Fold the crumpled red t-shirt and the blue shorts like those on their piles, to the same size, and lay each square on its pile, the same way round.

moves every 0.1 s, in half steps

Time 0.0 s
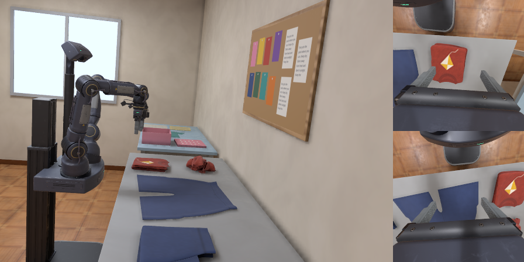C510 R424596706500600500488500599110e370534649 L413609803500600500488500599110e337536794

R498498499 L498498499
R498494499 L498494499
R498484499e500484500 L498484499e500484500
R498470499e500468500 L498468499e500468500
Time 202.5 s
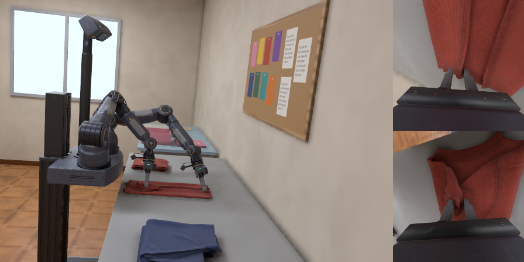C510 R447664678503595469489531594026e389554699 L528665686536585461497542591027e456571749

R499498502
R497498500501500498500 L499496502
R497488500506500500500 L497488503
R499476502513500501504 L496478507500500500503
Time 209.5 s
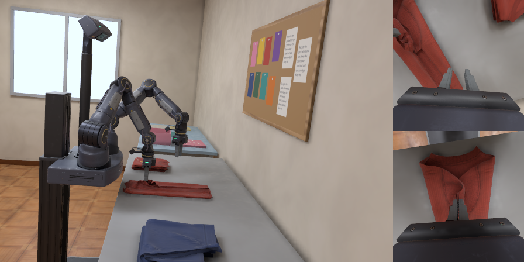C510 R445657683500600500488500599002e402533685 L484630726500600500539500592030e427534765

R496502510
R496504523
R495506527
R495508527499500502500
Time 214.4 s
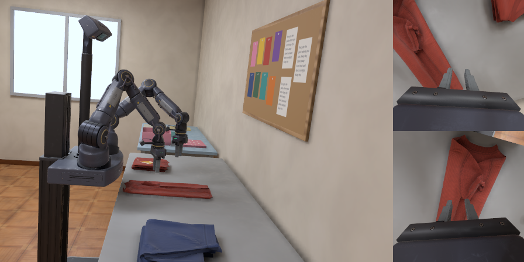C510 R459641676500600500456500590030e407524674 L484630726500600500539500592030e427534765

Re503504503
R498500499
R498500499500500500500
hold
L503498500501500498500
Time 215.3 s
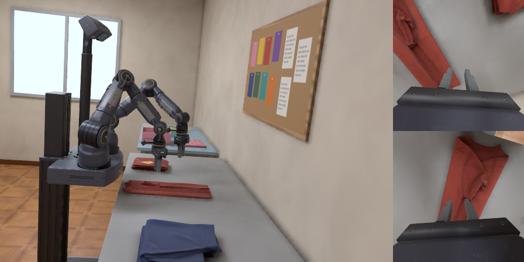C510 R460640676500600500455500589030e407524675 L490630727508600502537496593030e428535764

L571496506505494470500
L587490504504494461500
L598484500501496459500e517512496
L607478495500500455500e520518496
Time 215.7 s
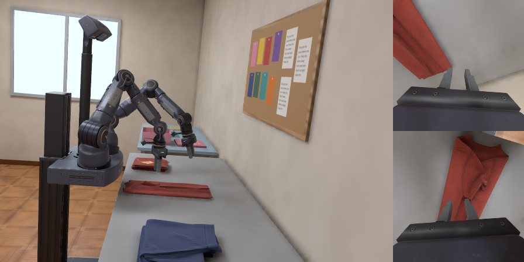C510 R460640676500600500455500589030e407524675 L508629728532595505532485594030e431536763

L612468486498502451500e521516491
L610460477496506449500e522516487
L608452464492512448500e522514487
L601450450488516450500e525518487
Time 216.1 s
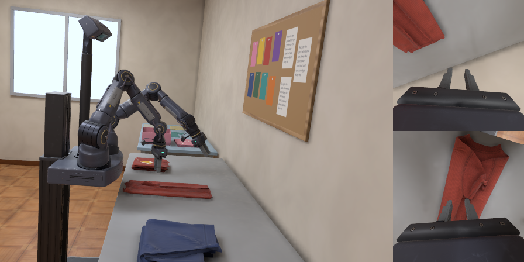C510 R460640676500600500455500589030e407524675 L531622724563578500529478593030e435539760

L593446432485524453500e526518483
L575448419486532458500e527520481
L555454410486536464500e524520481
L537464400485542471500e527522481
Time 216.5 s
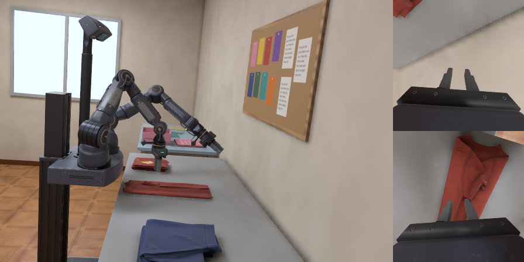C510 R460640676500600500455500589030e407524675 L548612709580555477541477588030e440543756

L517480398487548481500e525522480
L499492406494550489500e523522483
L486506424502552494500e520524486
L473520445511556499500e517520486
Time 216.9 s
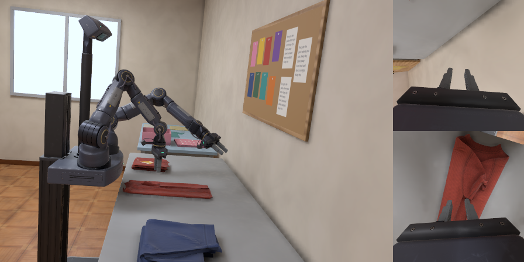C510 R460640676500600500455500589030e407524675 L549610690572546448566476571030e445547753

L464536466518554507500e516518488
L458546490525548514500e513516488
L452558509531540519500e513514488
L451564529533534523500e512514486
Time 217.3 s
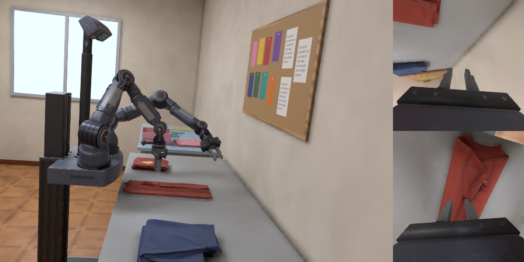C510 R460640676500600500455500589030e407524675 L541620687546561436588474539030e448550750

L452564543536528526500e512514486
L454560556537522527500e512514486
L458552564540516527500e510512488
L463546571539512526500e510512488
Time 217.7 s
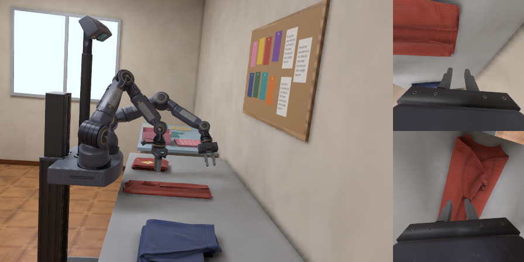C510 R460640676500600500455500589030e407524675 L532632699522583449597485518030e449552748

L465536571536508523500e509510489
L472526566533504520500e508510491
L476520558530502518500e508510491
L479514548525500514500e507508492
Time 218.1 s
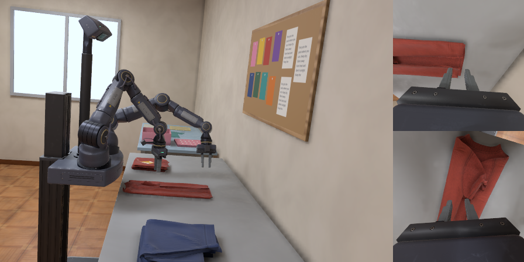C510 R460640676500600500455500589030e407524675 L526639713507595470599496512030e451554746

L485508535518500510500
L490502523512500505500
L495500512506500502500
hold
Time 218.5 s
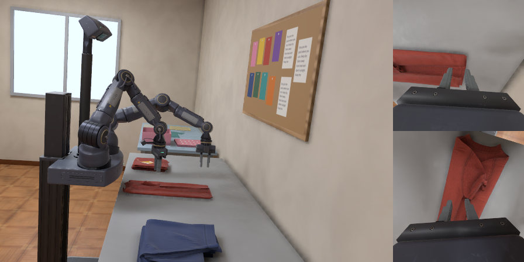C510 R460640676500600500455500589030e407524675 L524640719503598479599500512030e451554746

hold
hold
R509498492501494498500
R523498488501488498500
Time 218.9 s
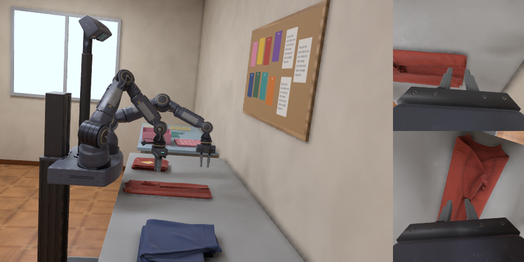C510 R461640675500600500454500589030e408524674 L524640719502598479599500512030e451554745

R538500483503480497500 L500500497502500501500
R547500480503476497500
R555500476505472497500 L501502496
R559500477505470497500e558504473 L501504496
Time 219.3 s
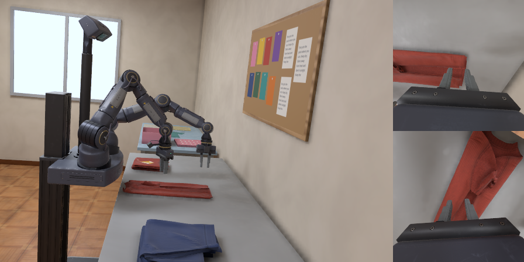C510 R471640671502600502439499580030e417523669 L525641719502598480599501512030e452555745

R562500480504468495500e555508476 L502506494502500501500
R564502481504468495500e555512473 L501508496
R564502484504470495500e555514471 L500510494
R564502487504470495500e555516471 L501510496500500503503
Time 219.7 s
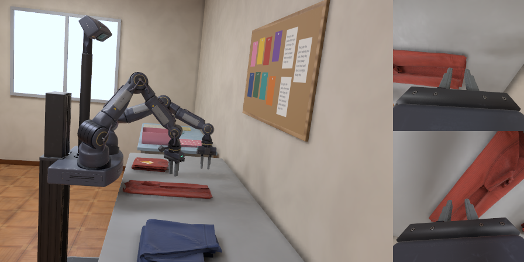C510 R485641668503600506423499564030e429525663 L525643718501598480599501512030e453556744

R565500493505468494500e552518474 L502510494
R565504495507468495500 L502512494
R562504498505468497500 L502512494
R562504501504468495500 L504512495502500501500
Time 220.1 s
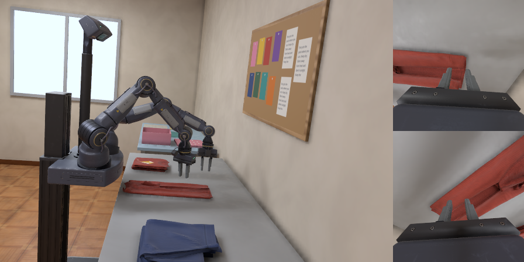C510 R498642667504599511410499544030e439529658 L526645717500598480599503512033e454559742

R565506504505468497500 L504516493
R563508507506470500500 L504516493500500503500
R562516508503470503500 L502518494500500503500
R562524511502468504500e558570494 L504520493502500504500
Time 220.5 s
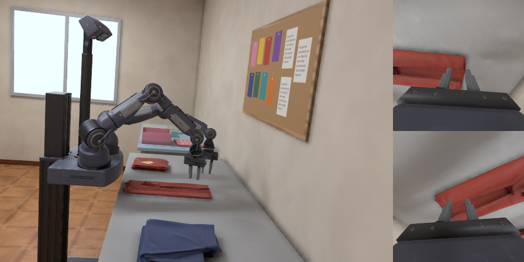C510 R512644668501599514403498522030e450537653 L528649716498598481599505512033e456564740

R563534512503468505500e561584494 L505524491
R565542514503470505500 L505526491500500503500
R561544516505472504500 L504526493500500503500
R555540516505474504500 L504522493500500503500
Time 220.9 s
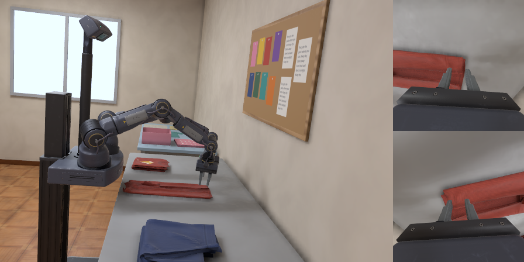C510 R526653671493599516400493500030e462556651 L529655714495598481599507512033e459570737

R544532514503478503500 L504518493500500503500
R532524509502484501500 L501514493
R516510506 L498508496502500501500
R503502503
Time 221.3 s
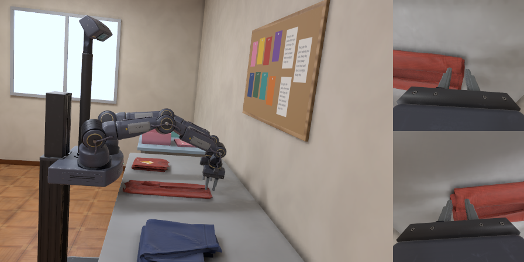C510 R533658673489598516401491488030e467572649 L530658713494598482599509512033e460575734

R499498502501500498500
R497498500
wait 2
L497498500
R496496499
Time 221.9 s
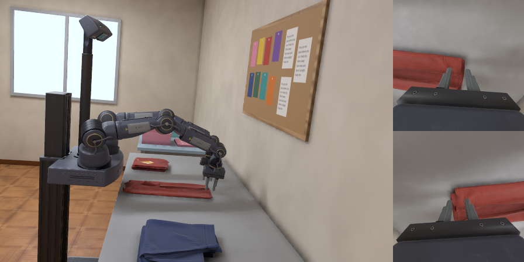C510 R533658673490598516401492488030e467572649 L530658713493598482599509512033e460575734

hold
hold
R497498500
hold
R497504500500500500508 L496504499500500500504
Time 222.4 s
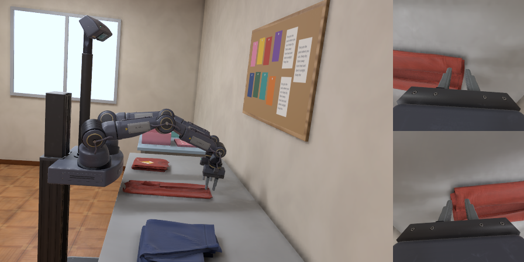C510 R533658673490598516401492488030e467571649 L530658713493598482599509512033e460575734

R497514503 L493512499500500497500
R497522503500500497515 L493522499500500497509
R497524503 L496522499
R497524503501500498508 L496524499
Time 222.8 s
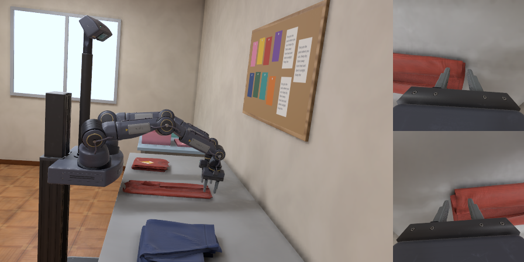C510 R533663674491598516401493488046e467573649 L529663713495598482599508512042e460576735

R497524500501500498500 L496524499501500498500
R498524499 L496524499
R496524499 L497524497
R498520499 L498518499
